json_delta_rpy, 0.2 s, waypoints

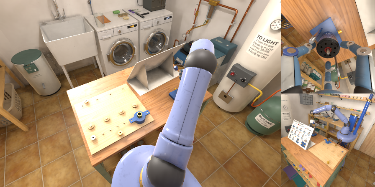R 431 -451 137, 1 1 -100, 53 -85 0, 75, tips 0 -45 146, 40 22 146, -40 23 146. Base. Head -29 49. Camera 9 113 754, 58 -32 -75, -48 -88 0

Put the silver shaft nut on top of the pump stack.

{"arm": {"position": {"x": -0.8, "y": 0.4, "z": 48.7}, "rotation": {"roll": 0.1, "pitch": 0.1, "yaw": 0.6}, "thumb": {"thumb_x": 0.0, "thumb_y": -0.2, "thumb_z": 0.0}, "index": {"index_x": 0.5, "index_y": 0.1, "index_z": 0.0}, "middle": {"middle_x": 0.0, "middle_y": -0.3, "middle_z": 0.0}}, "base": {"forward": -0.2, "left": 0.0, "turn_left": 0.0}}
